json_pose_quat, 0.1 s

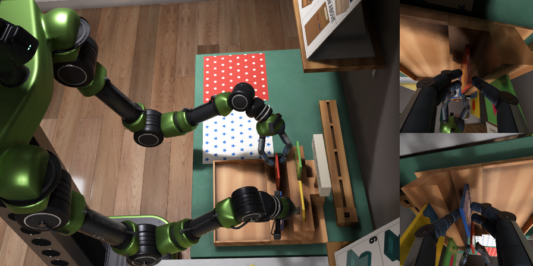R 651 -94 105, 14 33 -93, -99 5 -13, 16, tips 0 -18 146, 12 15 146, -12 16 146. L 653 93 106, 14 -65 -75, 99 11 10, 16, tips 0 18 145, 12 -16 146, -12 -16 146. Base. Camera 535 -743 1433, -8 58 -81, 100 1 -9
{"right": {"position": [0.651, -0.094, 0.105], "rotation": [0.167, -0.684, 0.707, 0.071], "gripper": 0.016, "thumb": [0.000, -0.018, 0.146], "index": [0.012, 0.015, 0.146], "middle": [-0.012, 0.016, 0.146]}, "left": {"position": [0.653, 0.093, 0.106], "rotation": [0.291, 0.638, 0.684, -0.200], "gripper": 0.016, "thumb": [0.000, 0.018, 0.145], "index": [0.012, -0.016, 0.146], "middle": [-0.012, -0.016, 0.146]}, "base": [0.000, 0.000, 0.000]}

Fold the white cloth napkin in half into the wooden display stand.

{"right": {"position": [0.650, -0.094, 0.135], "gripper": 0.017, "thumb": [0.000, -0.017, 0.146], "index": [0.012, 0.016, 0.146], "middle": [-0.012, 0.015, 0.146]}, "left": {"position": [0.651, 0.093, 0.136], "rotation": [0.291, 0.640, 0.684, -0.196]}}
